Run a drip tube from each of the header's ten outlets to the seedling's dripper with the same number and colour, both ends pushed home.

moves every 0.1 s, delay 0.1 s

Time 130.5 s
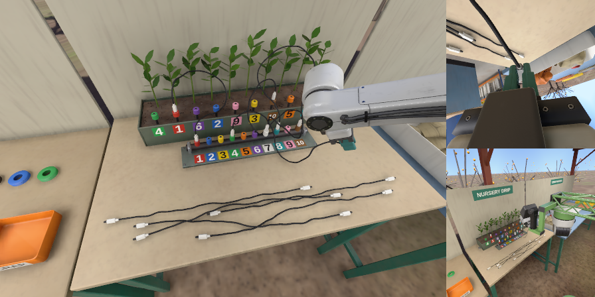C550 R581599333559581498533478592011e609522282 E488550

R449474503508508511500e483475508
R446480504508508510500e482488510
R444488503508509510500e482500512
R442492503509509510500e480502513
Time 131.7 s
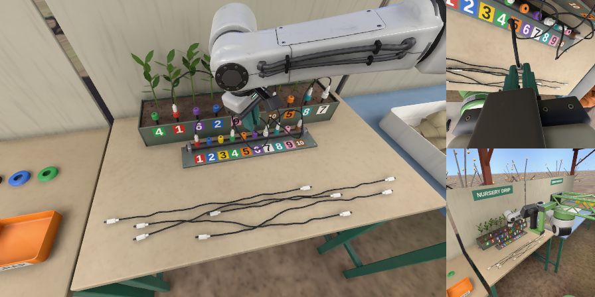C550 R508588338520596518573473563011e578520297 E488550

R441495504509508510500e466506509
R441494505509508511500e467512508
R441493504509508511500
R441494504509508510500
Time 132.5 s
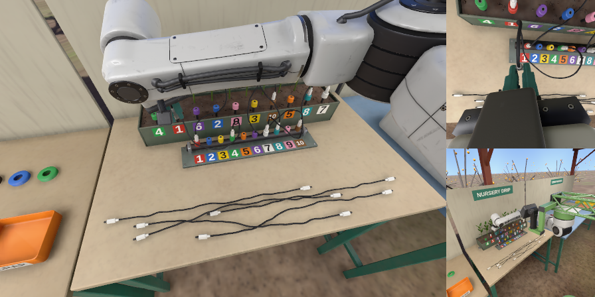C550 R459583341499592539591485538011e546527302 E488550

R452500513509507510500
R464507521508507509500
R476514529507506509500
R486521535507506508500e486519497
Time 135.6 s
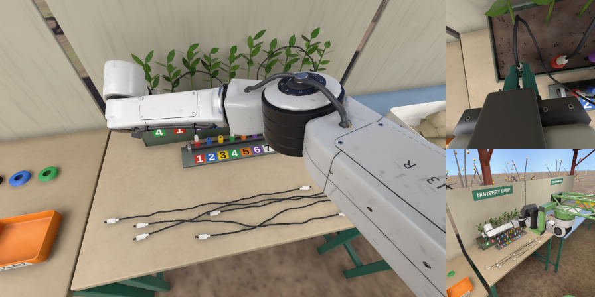C550 R441603367488581558598500520011e526545297 E488550

hold
R500495500501500500500
hold
hold
R501495500501500500510
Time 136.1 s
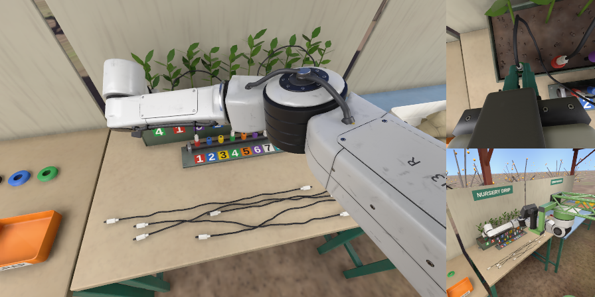C550 R441603367488581557598500520011e526545297 E488550

R501495500501500500508
hold
hold
R500499497
R501495494
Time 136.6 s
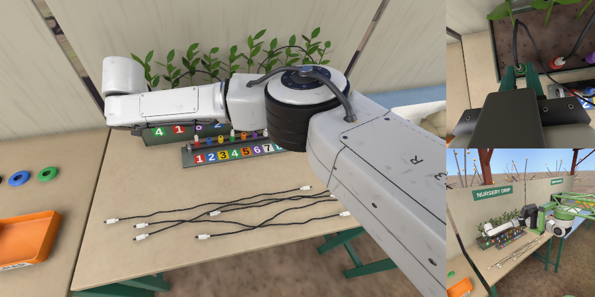C550 R442601367488581558598500520020e526544297 E488550

R502485488499499499500
R504476480498498497500
R507469473496495494500e513476505
R512470469494493491500e513471505
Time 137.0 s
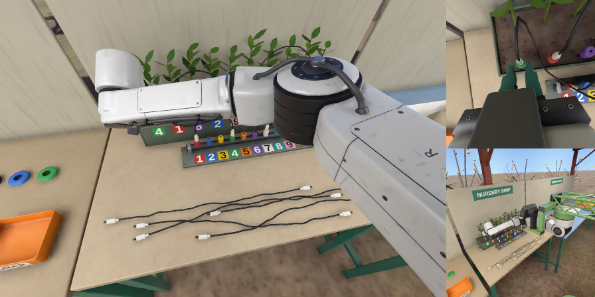C550 R443592359489583555597497524019e531538299 E488550

R518477466492491489500
R524489465491490487500
R529498465491489486500
R531503465491489486500e520487502
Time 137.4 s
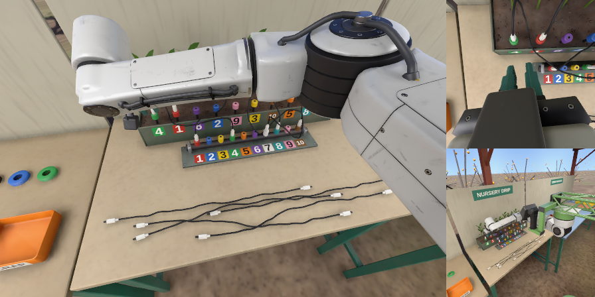C550 R451586347496588546592485536019e538530301 E488550

R532505465490489486500e518489502
R532506464490489485500e517489501
R532505464490489486500
R533507464490489485500
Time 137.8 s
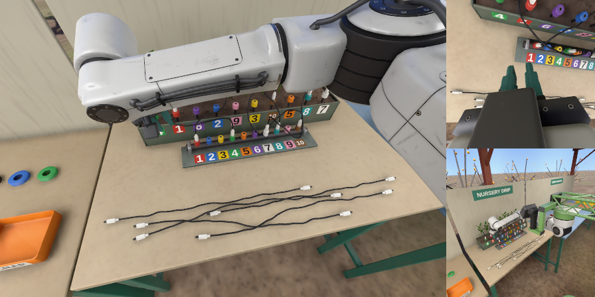C550 R464588332507593535581474553019e546525301 E488550

R532505466490489485500
R532505466490488485500e510493500
R534506469489488486500e511494500
R537508475490489486500e512497500
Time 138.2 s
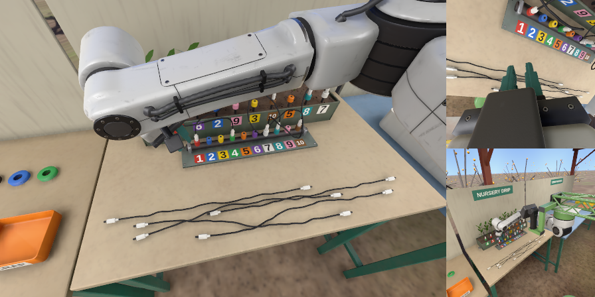C550 R477590318522594525564467569019e551523302 E488550

R539512483490489485500e512492499
R541514491490489485500e510485498
R543515497490489486500e511488498
R544516499490489486500e514497499
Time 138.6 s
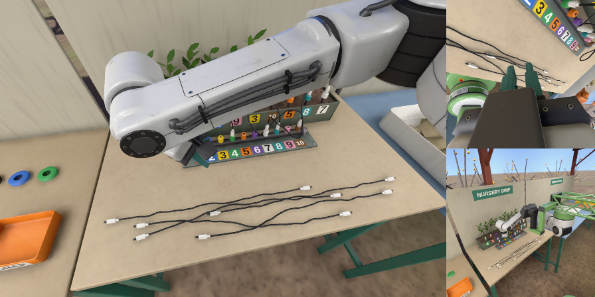C550 R494595312538591517545466583019e556519301 E488550

R543516499490489486500e511497499
R543515500491489486500e506490498
R543515501491489486500e506491498
R542516500491488486500
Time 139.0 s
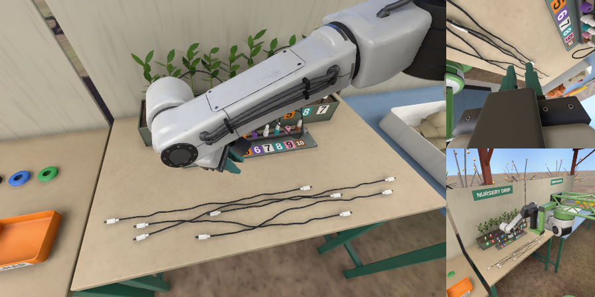C550 R515602313555583512521472594019e560516300 E488550

R541518500491488486500
R540521500491489486500
R538524500491489486500
R535526500491489487500e499517502
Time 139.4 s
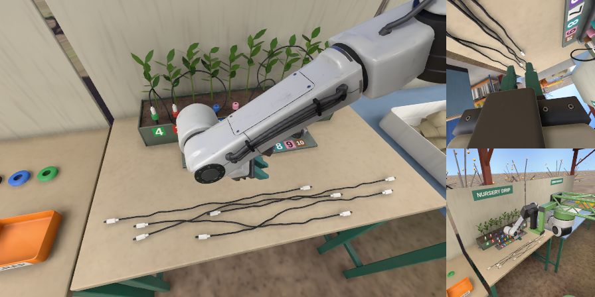C550 R531611313569572512500483599019e563522301 E488550

R534526501491489487500e497516502
R532526501492489487500
R527522500493491489500
R519516499495494493500
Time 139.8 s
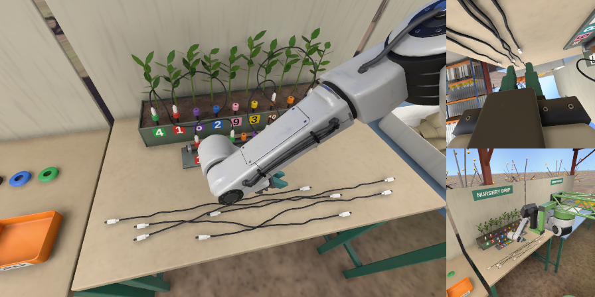C550 R545623313579560515484497599019e562530301 E488550

R511508500497496496500
hold
hold
R500499500
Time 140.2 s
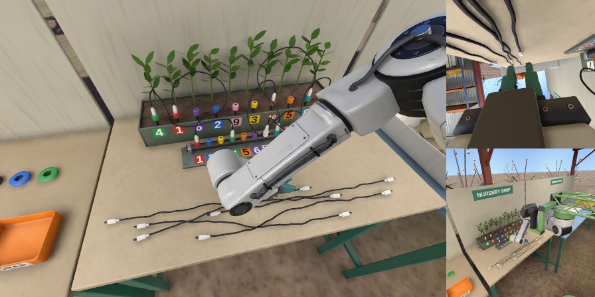C550 R547625313580557516480500598019e562531301 E488550

hold
R501500500
R509503502
R518507504
R527511505
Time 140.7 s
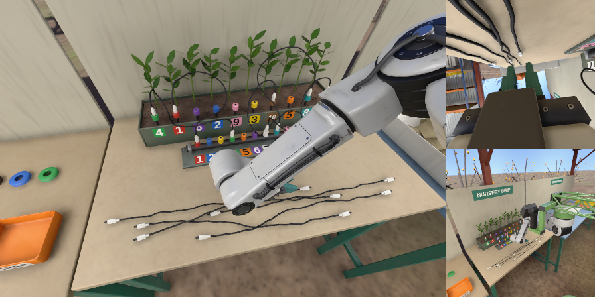C550 R551627314580558516480500598019e565532301 E488550

R531513506500501500500e519503497
R529514506e516504498
R522514505e510505498
R513512502e505507499
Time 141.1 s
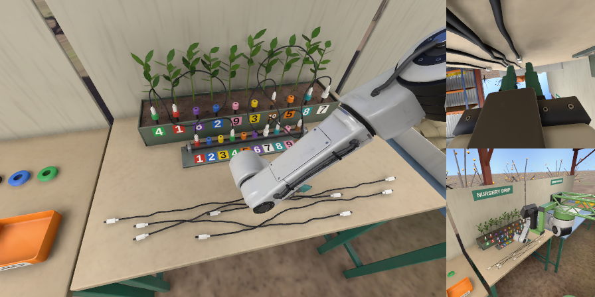C550 R563632316580557515481500598019e571533300 E488550

R506510501
R503506500
R501502500
hold
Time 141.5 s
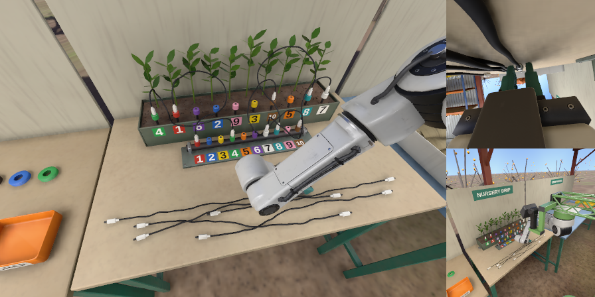C550 R564635317580557516481500598019e572535300 E488550

hold
R500500500500500500481
hold
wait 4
R500498499
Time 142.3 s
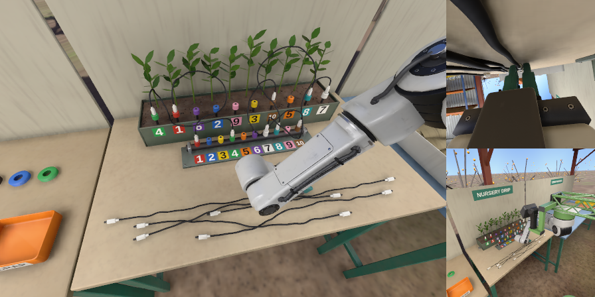C550 R564635317580557516481500598011e572535300 E488550

R500494499
R499486501502502502500
R497480502503504504500
R495475502505506507500
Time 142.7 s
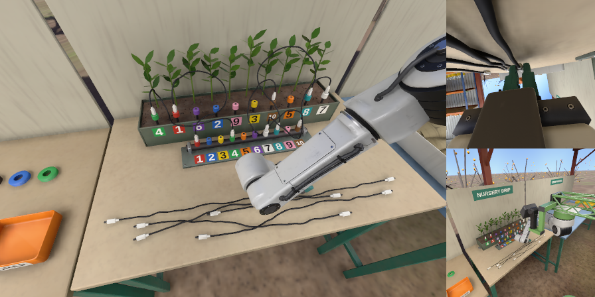C550 R564631317579559515483498598011e574531299 E488550

R492474503507508510500
R491474504508510512500
R490475505508511513500e516475492
R489474505509512513500e516475491
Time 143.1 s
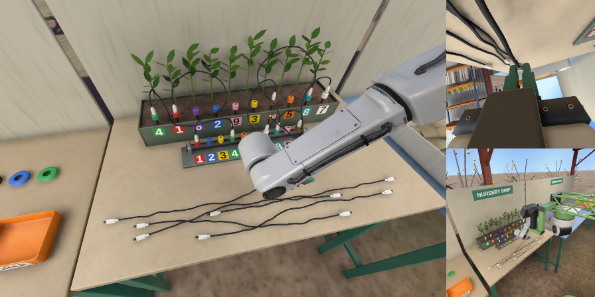C550 R561620318572569512496487599011e582521296 E488550

R489474505509512513500
R490474505508511513500
R490475505508511513500
R488477506509511513500
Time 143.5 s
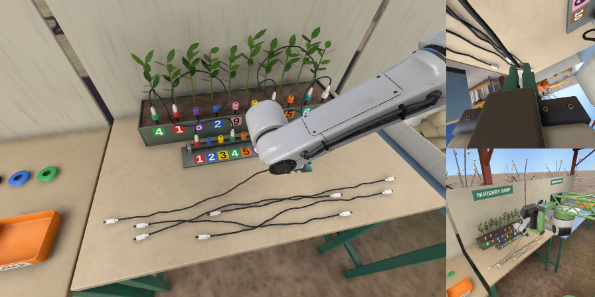C550 R555608321557581511518475595011e589512292 E488550

R485479508509511513500
R481484509509511513500
R478488511509511513500
R476492512509511513500e504500498
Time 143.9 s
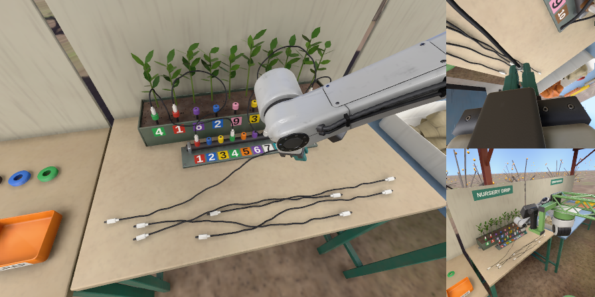C550 R549601324545588513536468588011e594509289 E488550

R476493513508511513500e502501499
R475493513508511513500
R475492513509511513500
R475492513509511513500
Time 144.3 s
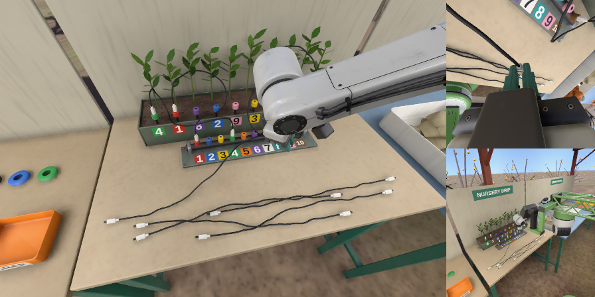C550 R537598330529594519558467574011e595510289 E488550

R475492514509510513500
R476494514509510513500
R477497514509511514500
R480503516509511514500e504513501
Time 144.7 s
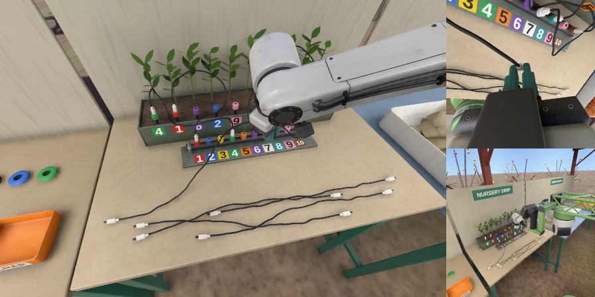C550 R528595335516595527573470562011e596515289 E488550

R485510518509511513500e503519502
R489518519509511513500
R493524519509511513500
R494526520509511513500
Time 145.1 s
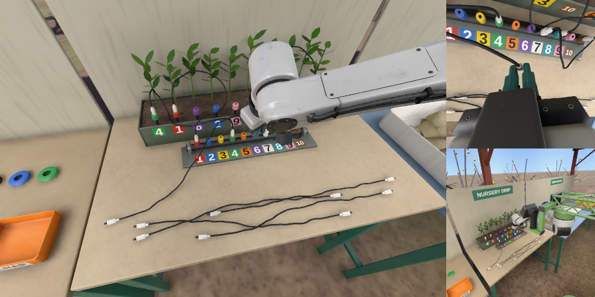C550 R522602344502592538588480543011e598526290 E488550

R494526521510511513500
R494525521509510513500
R495523521508509512500e503537495
R495518522507508510500e499529497
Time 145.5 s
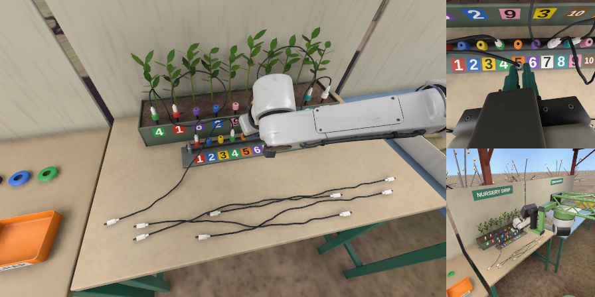C550 R520612352493587549595491529011e600543288 E488550

R495512522506507507500e494522500
R496506519504505505500
R497502514503502503500
R498501508502501502500
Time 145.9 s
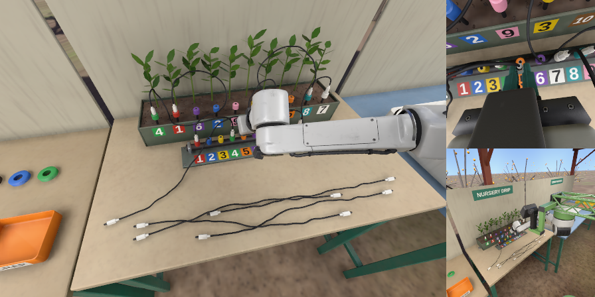C550 R518616361489582556598499520011e598550288 E488550

hold
R500499501
R500499500
hold
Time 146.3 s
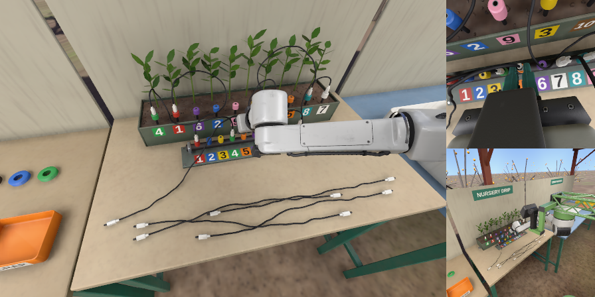C550 R517616362489582557598500520011e597550288 E488550

hold
hold
hold
hold
